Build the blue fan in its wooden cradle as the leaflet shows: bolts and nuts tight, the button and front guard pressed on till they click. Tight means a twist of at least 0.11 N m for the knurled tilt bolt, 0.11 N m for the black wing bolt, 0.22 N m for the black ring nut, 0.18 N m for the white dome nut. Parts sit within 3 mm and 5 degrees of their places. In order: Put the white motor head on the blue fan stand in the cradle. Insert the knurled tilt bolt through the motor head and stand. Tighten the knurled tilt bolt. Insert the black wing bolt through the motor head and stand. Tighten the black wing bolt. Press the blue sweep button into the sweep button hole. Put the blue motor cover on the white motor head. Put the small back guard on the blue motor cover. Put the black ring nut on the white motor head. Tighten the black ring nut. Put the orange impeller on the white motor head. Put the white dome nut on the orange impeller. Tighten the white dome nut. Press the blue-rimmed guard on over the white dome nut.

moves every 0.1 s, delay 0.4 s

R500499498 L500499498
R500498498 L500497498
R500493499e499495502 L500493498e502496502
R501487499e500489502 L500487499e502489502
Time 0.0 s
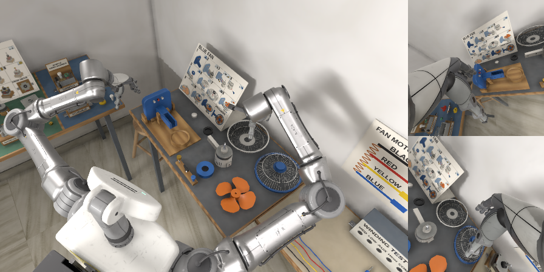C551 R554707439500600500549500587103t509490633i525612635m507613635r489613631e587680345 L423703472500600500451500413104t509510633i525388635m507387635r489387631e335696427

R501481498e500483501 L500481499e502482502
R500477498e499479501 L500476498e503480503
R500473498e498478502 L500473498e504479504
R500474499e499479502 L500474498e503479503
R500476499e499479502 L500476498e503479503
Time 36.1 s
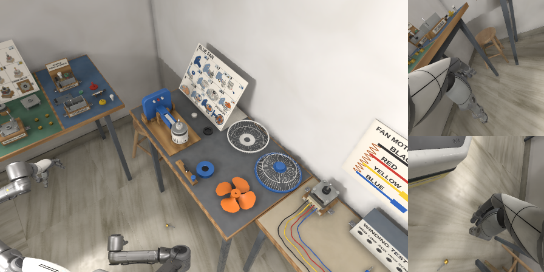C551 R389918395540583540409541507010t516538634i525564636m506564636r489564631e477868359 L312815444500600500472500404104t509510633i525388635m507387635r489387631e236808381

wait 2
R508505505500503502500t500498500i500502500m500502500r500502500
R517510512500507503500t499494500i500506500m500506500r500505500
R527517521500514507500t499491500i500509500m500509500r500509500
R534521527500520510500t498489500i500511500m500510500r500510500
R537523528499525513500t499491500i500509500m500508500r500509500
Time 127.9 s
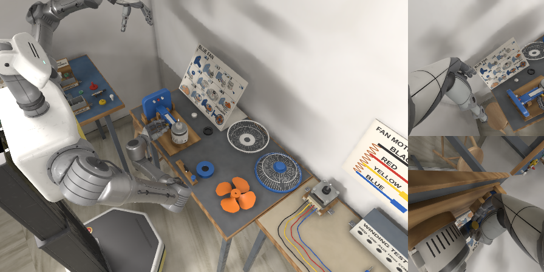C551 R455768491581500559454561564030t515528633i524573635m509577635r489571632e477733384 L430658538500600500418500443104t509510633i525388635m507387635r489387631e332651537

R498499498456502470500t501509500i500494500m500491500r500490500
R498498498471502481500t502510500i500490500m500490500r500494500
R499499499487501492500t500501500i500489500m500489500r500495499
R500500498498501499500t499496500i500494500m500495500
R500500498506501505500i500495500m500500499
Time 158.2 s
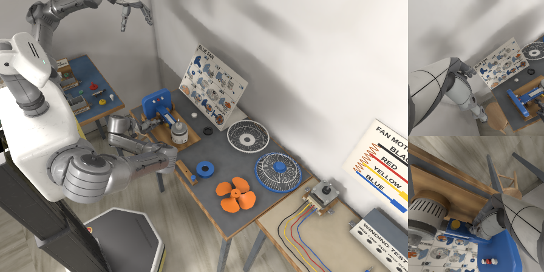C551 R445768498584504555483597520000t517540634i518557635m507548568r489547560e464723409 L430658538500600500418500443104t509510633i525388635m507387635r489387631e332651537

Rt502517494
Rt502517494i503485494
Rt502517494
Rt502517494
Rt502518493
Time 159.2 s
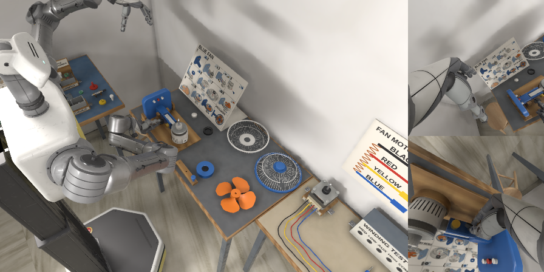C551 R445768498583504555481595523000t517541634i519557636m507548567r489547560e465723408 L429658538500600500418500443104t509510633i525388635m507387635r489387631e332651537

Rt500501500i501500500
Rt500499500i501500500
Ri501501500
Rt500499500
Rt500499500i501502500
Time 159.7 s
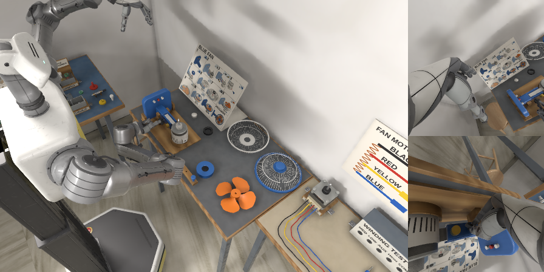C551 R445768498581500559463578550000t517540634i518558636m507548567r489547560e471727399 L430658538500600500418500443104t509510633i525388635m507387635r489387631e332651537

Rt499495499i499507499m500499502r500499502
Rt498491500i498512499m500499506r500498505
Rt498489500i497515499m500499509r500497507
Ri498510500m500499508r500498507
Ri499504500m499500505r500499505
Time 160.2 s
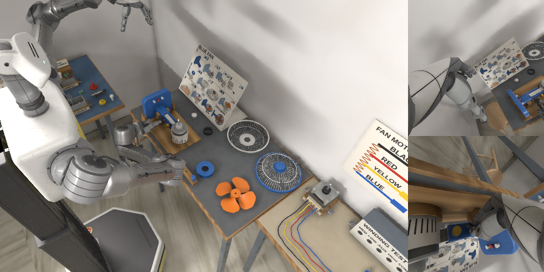C551 R446768497581500559463578551001t516537634i519561636m507548568r489547561e471727398 L430658538500600500418500443104t509510633i525388635m507387635r489387631e332651537

Rt500499500r500500503
R500493500m500500502r500500502
R500485501500500499500m500500502
R501481500499500499500
R502482497499500499500
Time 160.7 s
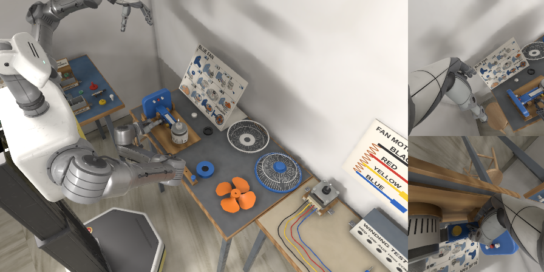C551 R446768497581500559463578551018t515527634i517575635m507547578r489543570e471727398 L430658538500600500418500443104t509510633i525388635m507387635r489387631e332651537

R504485494499500499500
R506488491499501498500
R508494489499501498500i500496500
R508499487499501499500i500495500
R508504488499500499500e507498495
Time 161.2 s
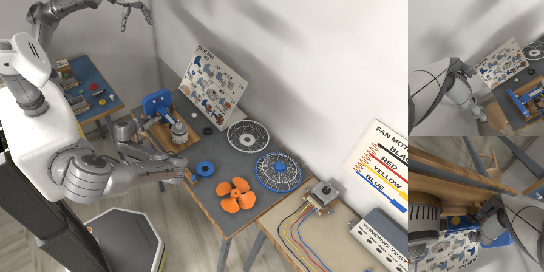C551 R446761497581500559464579549019t515527634i517578635m507547580r489543571e474725399 L430658539500600500418500443104t509510633i525388635m507387635r489387631e332651537

R507510490498500499500i501495500
R504513495498500498500i501497500
R501515499
R497513504498500499500i500502500
R494510507498500499500i499504500
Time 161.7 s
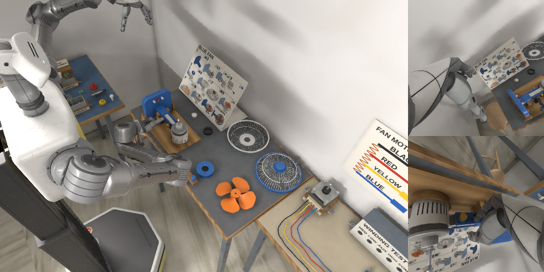C551 R450761492581500559466581547016t515527634i516572635m507547580r489543571e478724396 L429658538500600500418500443104t509510633i525388635m507387635r489387631e332650537

R492504510i499505500
R491499511499500499500i499506501
R491494510498500499500i499506501
R492489508
R496485504499500499500i499503500
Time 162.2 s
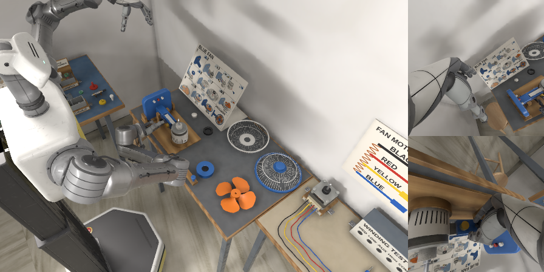C551 R449767495581499559468583545016t515527634i517571635m507547580r489543571e474726398 L430658538500600500418500443104t509510633i525388635m507387635r489387631e332651537

R499484500499500499500i499501500
R502485495499500499500i499499500
R505488491499500499500i499497499
R508493489499500499500i500495499
R509497488499500499500i500494499
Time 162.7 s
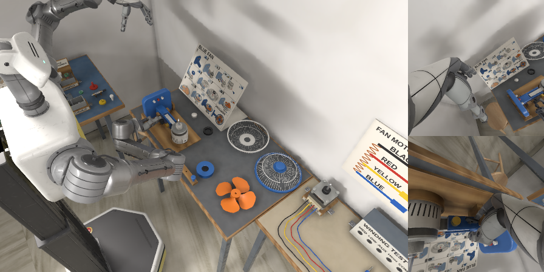C551 R446762498581500559469585543020t515527634i516579636m507547580r489543571e472724402 L429658539500600500418500443104t509510633i525388635m507387635r489387631e332651537

R508503488499501498500i501493499
R507509489498501498500i501493499
R505513493e501501499
R503514497498500499500
R499513502498500499500i500502501
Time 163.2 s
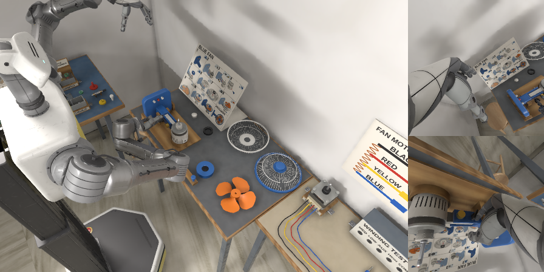C551 R449759494581500559471586541018t515527634i515576635m507547580r489543571e476723400 L429658538500600500418500443104t509510633i525388635m507387635r489387631e332650537

R495511507498500499500i500504501
R492506510499500499500i500505501
R491501511499500499500i499505501
R491495510498500499500i499505501
R492490508498500499500i499505501
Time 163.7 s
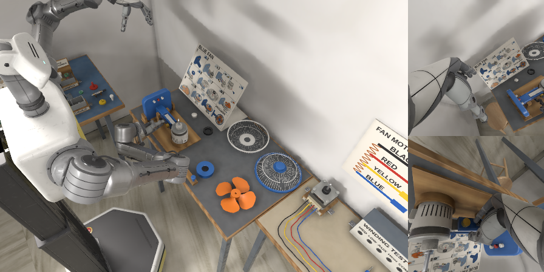C551 R450766494581500559473588538015t515527634i517570635m507547580r489543571e474724400 L430658538500600500418500443104t509510633i525388635m507387635r489387631e332651537

R495487505499500499500
R498485501499500499500i499501500
R501485496499500499500i499499500
R504486493499500499500i499497500
R507490490499500499500i500495499
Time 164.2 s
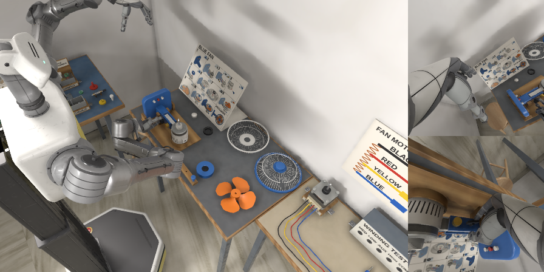C551 R446764499581500558475590535019t515527634i516578636m507547580r489543571e470723405 L430658538500600500418500443104t509510633i525388635m507387635r489387631e332651537

R509496488499500499500i500494499
R508502487499500498500i501493499
R508507488498501498500i501493499
R506511492
R503514497498500499500
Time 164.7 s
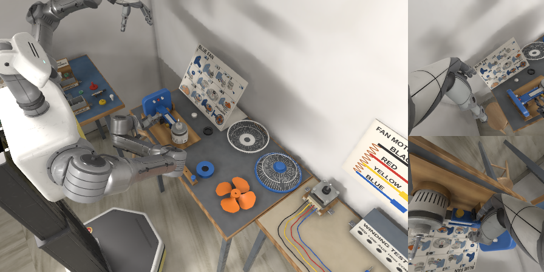C551 R448758496581500559475591533019t515527634i515578636m507547580r489543571e474721404 L429658538500600500418500443104t509510633i525388635m507387635r489387631e332651537

R499514501498500498500i500502500
R496512505i500504501
R492507509499500499500i500505501
R491503511499500499500i499506501
R491497511499500499500i499506501
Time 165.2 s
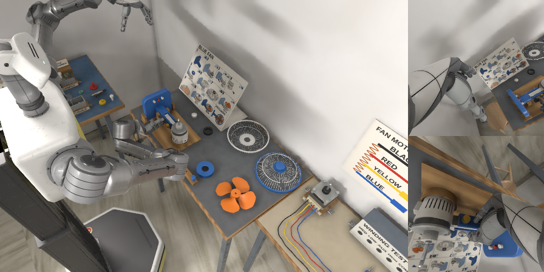C551 R450764493581500559478593530015t515527634i517569634m507547580r489543571e474723402 L430658538500600500418500443104t509510633i525388635m507387635r489387631e332651537

R492492509498500499500i499506501
R494487506
R497484502499499499500i499501500
R501485498499499499500e506491505
R504486494499500499500i499497499
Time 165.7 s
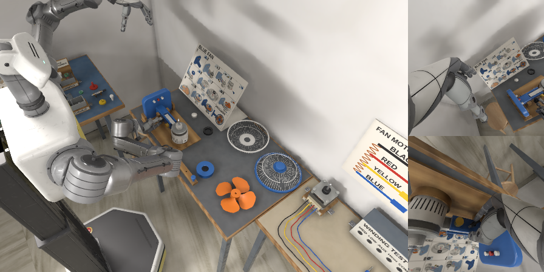C551 R446765499581499558480594528018t515527634i517576636m507547580r489543571e468723407 L430658538500600500418500443104t509510633i525388635m507387635r489387631e332651537

R507490490499501499500i500495499
R508494488499501499500i500494499
R508500487499500499500i501493499
R508506488498500498500i501494499
R507511490i501495500
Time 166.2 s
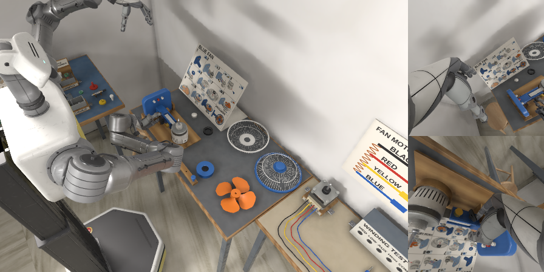C551 R447759498581500559482595526020t515527634i515580636m507547580r489543571e471720408 L430658539500600500418500443104t509510633i525388635m507387635r489387631e332651537

R504514495498501499500
R500514500498501499500i500502501
R496512505498500499500
R493508508499500499500i500505501
R492504510499500499500t500501500i499503501
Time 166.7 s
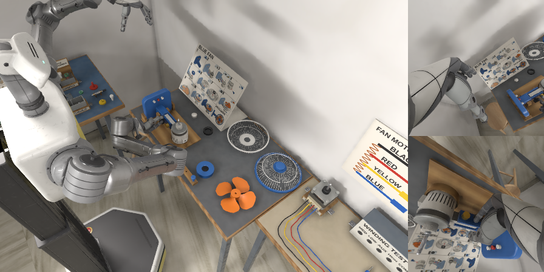C551 R450762493581500559483596523015t515527634i517570635m507547579r489543571e473721405 L430658538500600500418500443104t509510633i525388635m507387635r489387631e332651537

R493502508t501504500i500498500
R496501504t501505500i499497500
R498501500500499500500t501505500i500496500
R499501499t500501500i499500500
R499502499t500505499i500496499m500500499r500500499
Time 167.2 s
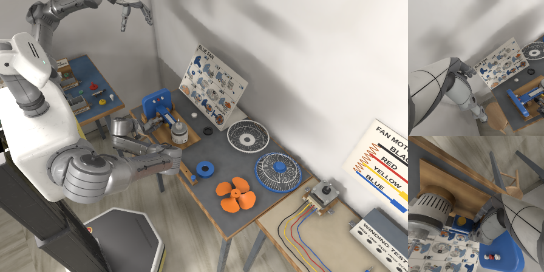C551 R447766498581500558485597521014t515528634i517571635m507547580r489543571e468722408 L430658538500600500418500443104t509510633i525388635m507387635r489387631e332651537

R499502500t501510497i501490497m500500497r500500497
Rt501515495i502486495m500500496
Rt500509497i501492497r500500497
Rt500506499i501495499m500500497r500500497
Rt499505499m500500497r500500497
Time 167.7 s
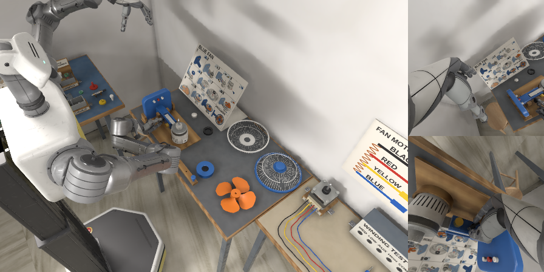C551 R447768498581500559485597521005t516535633i517565635m507547578r489544570e467722408 L430658538500600500418500443104t509510633i525388635m507387635r489387631e332651537

Rt499505499m500500497r500500497
R500500498507500505500t499505499m500500497r500501497
R500500499517501512500t499502500i500498500m500500497r500501497
R500499499524500517500t499501500i499500500m500500497
R500499498526500519500t499501500i499501500m500501499r500501499
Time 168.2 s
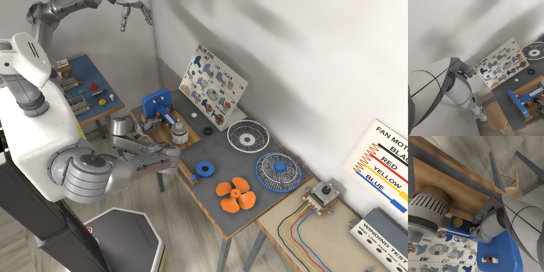C551 R447768498581500559485597521000t517539633i518561634m507547573r489544565e467722408 L429658538500600500418500443104t509510633i525388635m507387635r489387631e332651537

R501499498527499519500t499501500m500501501r500501501e511511476
R501499499527499518500i500501501m500500502r500500502
R500499499526499518500t499500500i500501501m500500503r500499503
R500499499526500518500i499502501m500499503r500499503
R501500499521499514500m500500503r500499503e501508486
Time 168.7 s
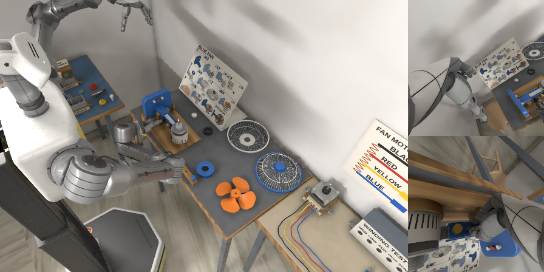C551 R447768498582500558461574554002t516537634i517563634m507548571r489545562e472727398 L430658538500600500418500443104t509510633i525388635m507387635r489387631e332651537

R501500499513499508500m500500503
R501499499507499504500t501501499i499502500r500500502
R501499499505500504500m500500502r500500502
R500499499505500504500m500500502
R500499499506500503500t501502500
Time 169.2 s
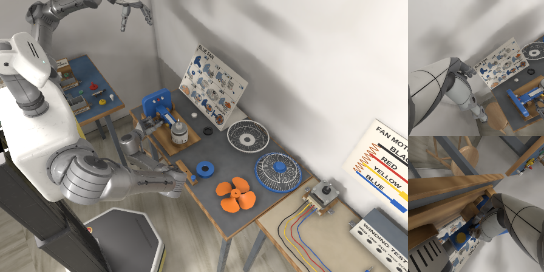C551 R447768498581500558446538575005t516534634i518563635m507547575r489544567e473732389 L429658538500600500418500443104t509510633i525388635m507387635r489387631e332651537

R500499499508500505500t501504500
R501499499512500508500t500505499i499500500m500500499r500500499
R501499499510500507500m500500498
Rt500504499i498501500
Ri498502500
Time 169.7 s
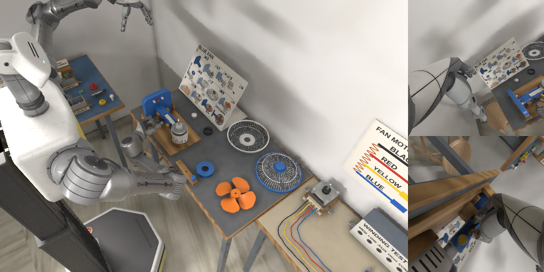C551 R447768498581500558444527578006t516533634i518563635m507547578r489544569e472734387 L430658538500600500418500443104t509510633i525388635m507387635r489387631e332651537

hold
Rm500500501
R498499497496500497500t501504499i499503501r500500501
R494499494487500490500t500503500i498504501m500500503r500500502e501497505
R485499487487499490500t500498500i498508501m500500503r500500503
R476498478t500501500i498503501m500500503r500500503
R483492465498501505500t500498500i499504500
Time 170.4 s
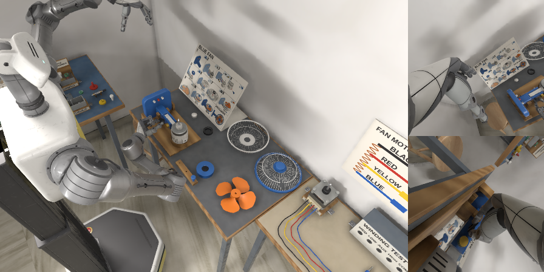C551 R447768498581500558443520580007t515531635i519563634m507547576r489544568e472734386 L429658538500600500418500443104t509510633i525388635m507387635r489387631e332651537

R499486451499503515500t499495500i499505500e517506463
R514481443498504524500t499494500i499506500e529501451
R522478442498506529500e531497444
R526478444497506531500i500502500e530493440
R528479444497506532500e530487435
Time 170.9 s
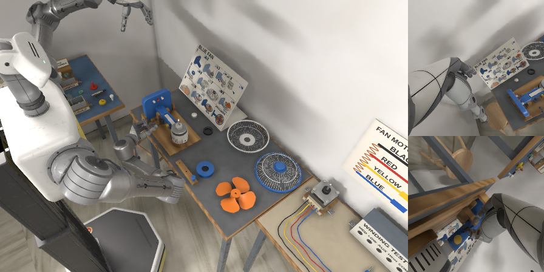C551 R440766487581505558444534576011t515531635i517570636m507547580r489544571e474737379 L429658539500600500418500443104t509510633i525388635m507387635r489387631e332651537

R532484444497506527500e530480433
R538488445497506520500e529472433
R544495449495506516500e528465437
R549500454492507516500e527458444
R552504458490508518500e526451451
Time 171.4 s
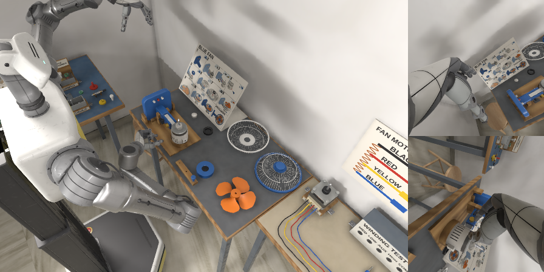C551 R451758458571549550440507579019t515526635i516575636m507547580r489544572e490731347 L430658538500600500418500443104t509510633i525388635m507387635r489387631e332651537

R553505460489509518500e524446456
R549506463491508516500e518447462
R543505468493506512500e511455470
R532504476495504508500e506468479
R520502485497503504500e503482488
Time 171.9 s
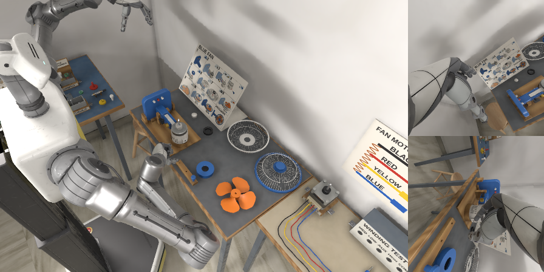C551 R475759433556575534449500586019t514526635i516575636m507547580r489544572e503709318 L430658538500600500418500443104t509510633i525388635m507387635r489387631e332651537

R510501492e502490495
R503500496
hold
hold
hold
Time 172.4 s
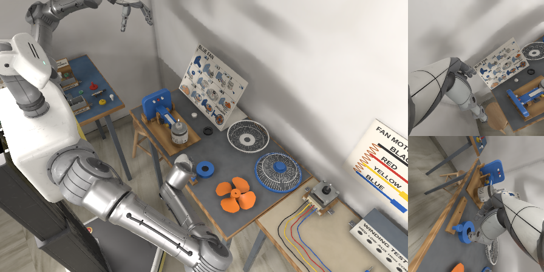C551 R491762420545586522456500590019t514526635i516575636m507547580r489544572e506694307 L430658538500600500418500443104t509510633i525388635m507387635r489387631e331651537

hold
hold
R499500500
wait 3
R499508500
R499517500
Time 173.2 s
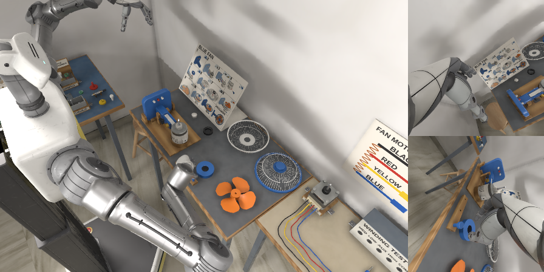C551 R492762420546586521456501590019t514526635i516575636m507547580r489544572e506694307 L430658538500600500418500443104t509510633i525388635m507387635r489387631e331651537

R499524500
R499525501501500501500
R499520500
R499513500
R499506499
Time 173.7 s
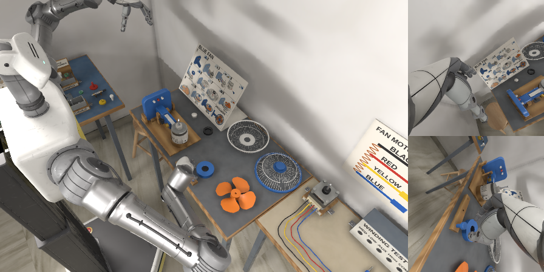C551 R491768420545586521457501590019t514526635i516575636m507547580r489544572e505698308 L430658538500600500418500443104t509510633i525388635m507387635r489387631e331651537

hold
hold
Rt501503500i500497500
Rt501507500i500494500
Ri500494500
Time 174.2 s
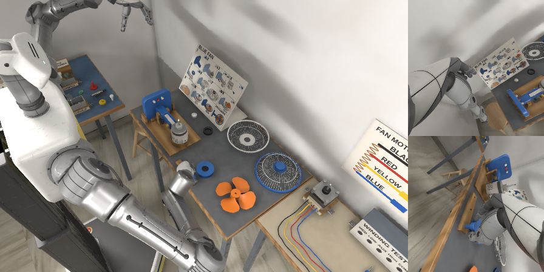C551 R491775421545587522457500590019t514526635i516575636m507547580r489544572e502703308 L430658538500600500418500443104t509510633i525388635m507387635r489387631e331651537

Rt501505500i500493500
Rt501505500i500494500
Rt501506498i501493498r500500499
Rt501514496i502487495m500500497r500500497
Rt502517494i503483494
Rt502518494i503483494m500500496r500500497
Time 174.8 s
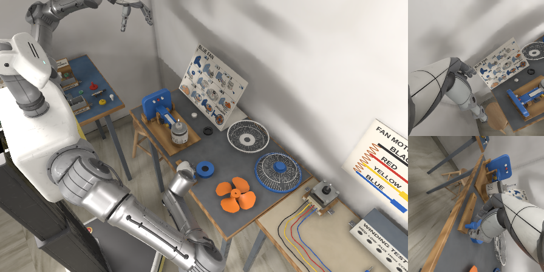C551 R491775421545587522457500590008t516533635i516568636m507547580r489544572e502703308 L430658538500600500418500443104t509510633i525388635m507387635r489387631e331651537

Rt502519494i503482494m500500497r500500497
Rt502519494i503481493m500500497r500500497
Rt502519494m500500497r500500497
Rt502519493m500500497r500501497
R499498500t502519493m500500497r500501497
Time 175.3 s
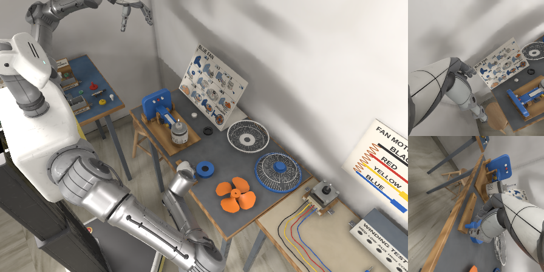C551 R491775421545587522457500590006t516535634i517566635m507548576r489544567e502703308 L430658538500600500418500443104t509510633i525388635m507387635r489387631e331651537

R499489500t501519493m500500497r500501497
R500481503500501501500t501518494m500500497r500501497
R501479510500507509500t501519494m500500497
R502483518500513517500t501519494m500501497r500501499
R502488521501517522500t501519494
R503492520501519524500t501519494
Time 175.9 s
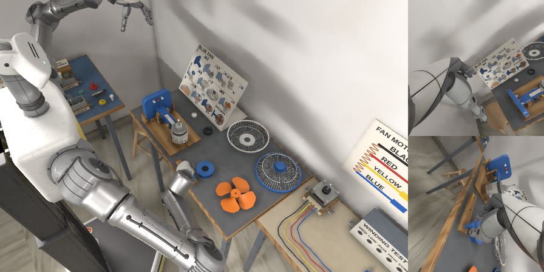C551 R491772421545587522457500590006t516535634i517566635m507548571r489545562e504701308 L430658538500600500418500443104t509510633i525388635m507387635r489387631e331651537

R503494518501520525500t501519494
R504495515501520525500t501519494
R503496513501520524500t501519494
R503497513501520524500t501519494
R503498513501520524500t501519494e499507507
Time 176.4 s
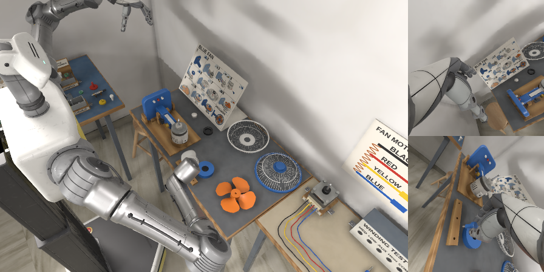C551 R492766430518597514484489598006t516535634i517566635m507549568r489546561e507701315 L430658538500600500418500443104t509510633i525388635m507387635r489387631e331651537

R503499512501520524500t501519494e498508506
R503501511501519524500t501519493e495512504
R504502510501519524500t501519493e492516503
R503503511501520524500t501519493e491517503
R502504511501520524500t501518494
